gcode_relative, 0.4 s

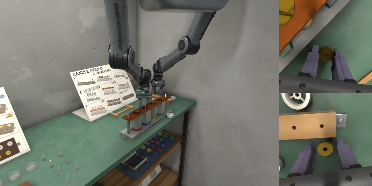R 492 -274 16, 0 0 -100, 89 46 0, 45. L 301 -31 35, -16 11 -98, 58 82 0, 28. Base. Camera -549 508 521, 80 -48 -35, -51 -86 0

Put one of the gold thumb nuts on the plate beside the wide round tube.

T1 G91 G1 X0.4 Y-0.2 Z-0.8
T2 G91 G1 X-30.0 Y37.0 Z88.8 A0.2 B0.0 C-1.4 S23.4
